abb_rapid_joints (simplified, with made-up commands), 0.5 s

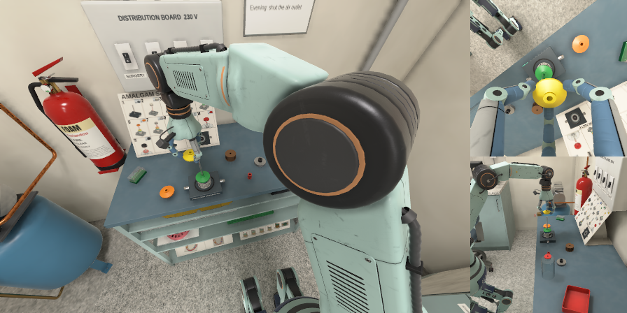R joints -32 18 73 -6 80 4, 451 262 205, 0 1 -100, 89 46 0, 49, tips 0 -31 146, 29 17 146, -27 16 146. Torso joints 161. Base. Head -11 46. Camera 60 194 573, 68 -14 -72, -20 -98 0
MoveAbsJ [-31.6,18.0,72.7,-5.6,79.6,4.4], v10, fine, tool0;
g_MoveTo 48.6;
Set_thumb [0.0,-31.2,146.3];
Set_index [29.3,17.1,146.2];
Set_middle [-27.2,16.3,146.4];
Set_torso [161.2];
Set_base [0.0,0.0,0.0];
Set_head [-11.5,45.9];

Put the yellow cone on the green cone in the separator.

MoveAbsJ [-29.6,16.9,76.1,-5.5,77.3,4.0], v50, fine, tool0;
g_MoveTo 33.9;
Set_thumb [0.0,-18.1,142.3];
Set_index [13.1,8.2,140.6];
Set_middle [-10.1,5.6,139.7];
Set_head [-11.6,45.9];
